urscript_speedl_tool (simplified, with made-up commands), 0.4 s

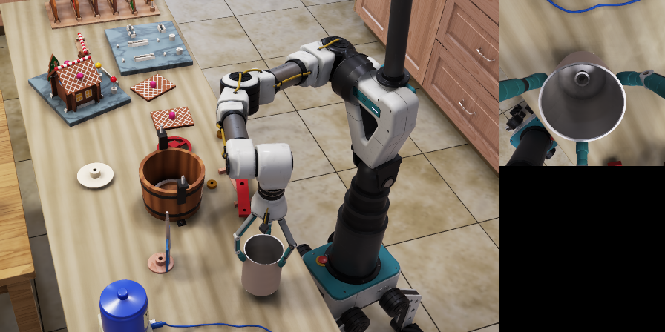R 116 1295 1104, 0 100 0, -77 0 64, 90, tips 0 -51 199, 45 25 199, -45 26 199. Base. Camera 1435, 4 68 73, 100 -6 0

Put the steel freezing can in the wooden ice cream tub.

speedl(in_tool([-0.029, 0.031, -0.218, 0.00, 0.00, 0.00]), a=5)
rq_move(145)
set_thumb([0.000, 0.000, 0.000])
set_index([0.000, 0.000, 0.000])
set_middle([0.000, 0.000, 0.000])
set_base([0.000, 0.000, 0.000])
